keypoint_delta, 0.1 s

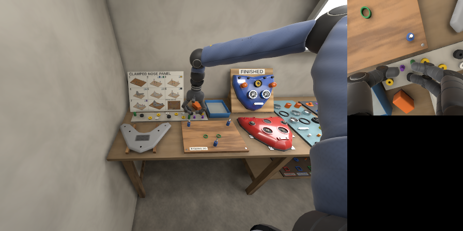R 134 525 666, 1 100 0, -94 1 35, 24, tips 0 -24 158, 15 22 160, -15 23 160. Base. Camera 599, 0 64 77, 100 0 0

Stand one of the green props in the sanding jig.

R485505506501500496493499501t500500500i500500500m500500500 B500500500
